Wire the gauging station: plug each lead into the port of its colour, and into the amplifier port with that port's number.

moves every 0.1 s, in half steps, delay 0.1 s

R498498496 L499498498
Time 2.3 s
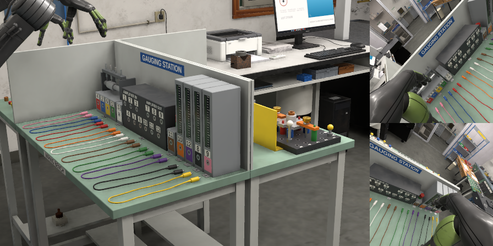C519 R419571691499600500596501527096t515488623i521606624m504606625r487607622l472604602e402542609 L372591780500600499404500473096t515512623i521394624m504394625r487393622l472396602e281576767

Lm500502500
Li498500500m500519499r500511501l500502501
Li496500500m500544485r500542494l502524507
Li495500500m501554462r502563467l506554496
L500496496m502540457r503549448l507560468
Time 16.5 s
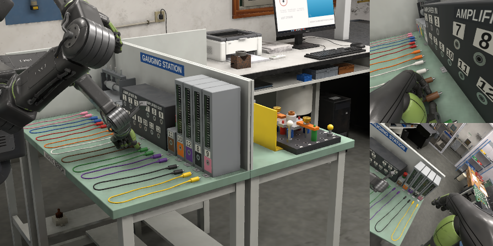C519 R439571615499600500585501553096t515488623i521606624m504606625r487607622l472604602e449552539 L450682721540588524552500415006t518468606i518438608m506457574r490460566l479461559e389599716

Lt499498500i500505500
Lt499500499i500502499
Lt500495497i501506496m500500498r500500498l500500498
L496500502t501490495i502510494m500500497r500500497
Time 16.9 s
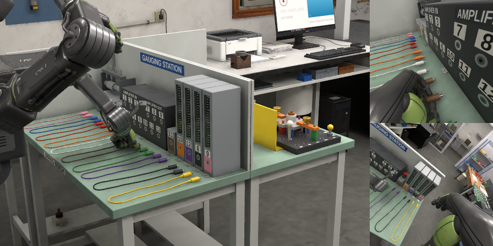C519 R439571615499600500585501553096t515488623i521606624m504606625r487607622l472604602e449552539 L450682722540588524552500415003t518467606i518441608m506457574r490460566l479461559e389599717

L496492502t501489494i502510494m500500497r500500497l501500497
L496480500t500492497i501508497m500500497r500500497
L495464496500500500500t500496499i501505499m500500497r500500497l501499498
L496452497499500503500m500500497r500500497l500500498
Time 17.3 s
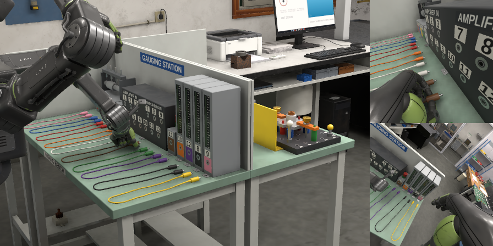C519 R439571615499600500585501553096t515488623i521606624m504606625r487607622l472604602e449552539 L449680722540588524552500415001t518465605i518442607m506456570r490460562l479461556e388598717

L508446502497500504500m500500497r500500497l500500498
L522450511497498504500i501505497m500500497l500500498
L532476517m500500497r500499497l500499498
L532500517499500503500
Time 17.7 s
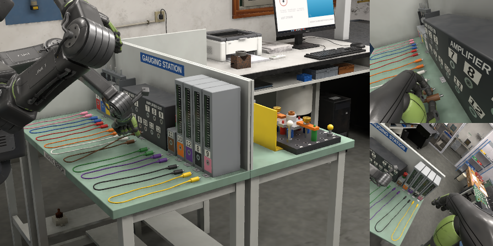C519 R438571615499600500585501553096t515488623i521606624m504606625r487607622l472604602e449552539 L453670723538590523553500415002t518466606i519442608m506456566r490460559l479460553e388592718

L517508511t501494497i501506497m500499498l500499498
L505502504500500500500t501495498i501505498m500499498r500499499
Ll500499499
Lr500499499
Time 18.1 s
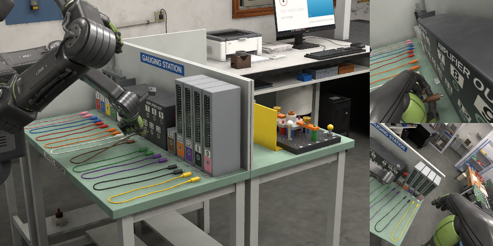C519 R439571615499600500585501553096t515488623i521606624m504606625r487607622l472604602e449552539 L456671725536590523553500415003t518466606i519442608m506455563r490459557l478459551e390593716

L498498501
L506502508501492497500e506516494
Re502500499 L514506513503486496500e509532491
L514504513501490497500e509528491
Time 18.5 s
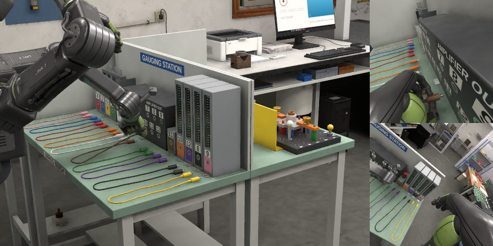C519 R439571615499600500584501553096t515488623i521606624m504606625r487607622l472604602e449552539 L457672726537590524556500417003t518466606i519442608m506455563r490458556l478458551e390595715

L510502510502494499500
L506498508502498499500
L506498503
L507496505t501494497i500506497r499499500
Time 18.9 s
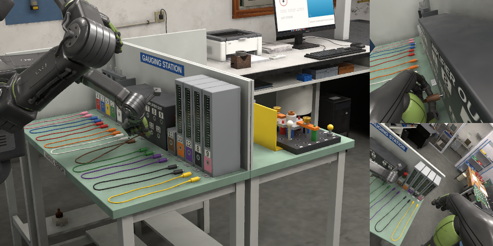C519 R439571615499600500585501553096t515488623i521606624m504606625r487607622l472604602e449552539 L460673728536589527559500419002t518466606i519442608m506455563r490458556l478458551e392599713

L510496506t502493497i501507496
L511496508t502492496i501508495
L512496510t503491496i502509495
L512496510t503490495i502510495
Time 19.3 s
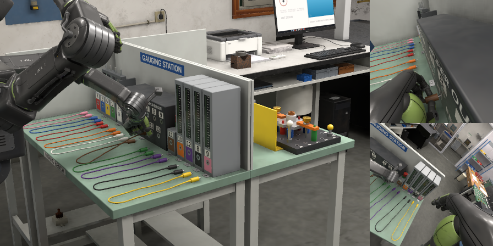C519 R438571615499600500585501553096t515488623i521606624m504606625r487607622l472604602e449552539 L461673728536590527559500419002t517465605i518442607m506455563r490457556l478458551e393599712

L512494510t504489495i502511494
hold
hold
hold
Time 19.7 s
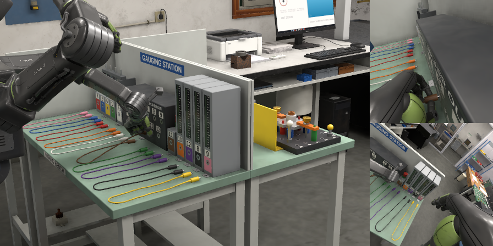C519 R438571615499600500585501553096t515488623i521606624m504606625r487607622l472604602e449552539 L461673729536590527559500419001t516465605i518442607m506455563r490457556l478458551e393599712

L506498506t505484492i503516491
L503500505t505483491i504517490
L506500506t505482490i504518489
L510498506
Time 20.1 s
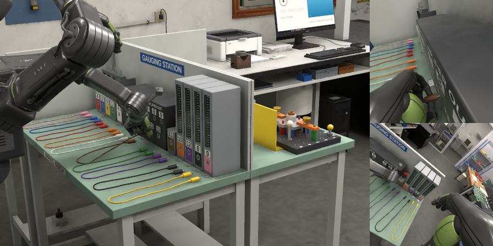C519 R438571615499600500585501553096t515488623i521606624m504606625r487607622l472604602e449552539 L461673729536589527559500419001t517465605i518442607m506455563r490457556l478458551e393599712

L514496509
L517494511
L519494515t503482491
L520494516
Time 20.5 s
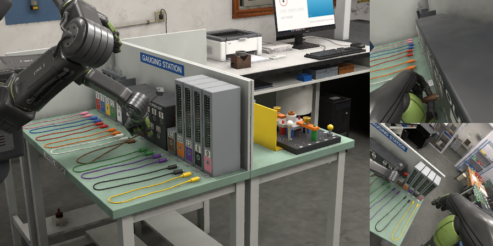C519 R438571615499600500584501553096t515488623i521606624m504606625r487607622l472604602e449552539 L462673729536589527559500420001t516465605i518442607m506455563r490457556l478458551e394600711

hold
hold
hold
L505496504t503491496i502510495
L498498501500500500500t500499500i500501500
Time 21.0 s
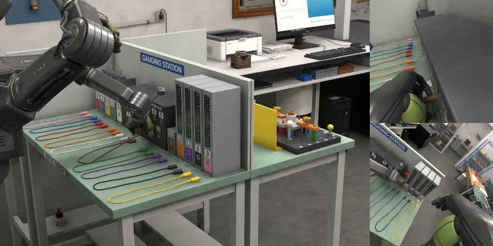C519 R438571615499600500585501553096t515488623i521606624m504606625r487607622l472604602e449552539 L463673730536590527559500420000t514464605i518442607m506455563r490457556l478458551e394600711

L498498501t500502500i500498500
L497496499t500503500i500497500
L485484492
L469472489
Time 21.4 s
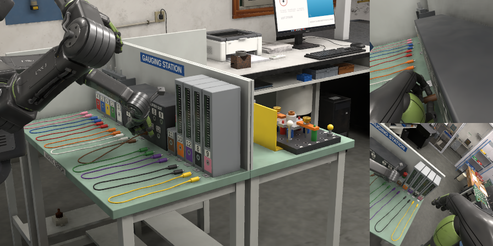C519 R439571615499600500585501553096t515488623i521606624m504606625r487607622l472604602e449552539 L463673730536589527559500420004t514466605i518439608m506455563r490457556l478458551e394600711

L449468502499502498500i500499500m500500502r500501501l500501501
L433476522499504498500t502500501m500501506r500502504l500500503
L425490547500506500500t503501501m500500506r500501503l501502505
L422504562500506500500m500500506r500501507l501501503
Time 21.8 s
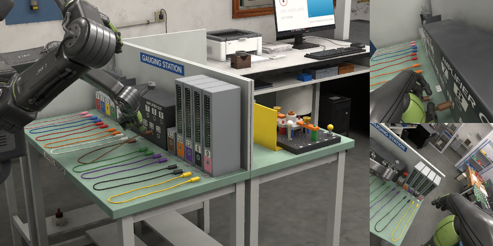C519 R439571615499600500585501553096t515488623i521606624m504606625r487607622l472604602e449552539 L453667730537589526558500419006t515468605i518438608m506456566r490459558l478459552e386593720

L422512567500504500500m500500505l501502504
L422514567500504500500m500501504
L423514564500506500500r500500502l501501503
L421514565500506500500l500500502
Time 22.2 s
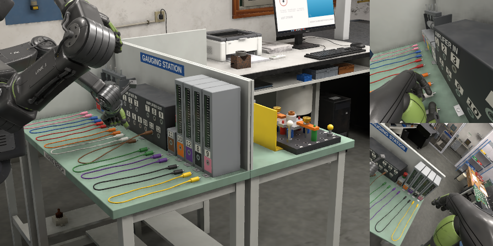C519 R439571616499600500585501553096t515488623i521606624m504606625r487607622l472604602e449552539 L437669744538589525555500416007t517468606i518438608m506456573r490460564l479461558e370591731

L425516563501504497500m500500501r500500501e418512533
L428516561501504497500e411522529
L441512547500504500500e431516519
L459506533e457502509
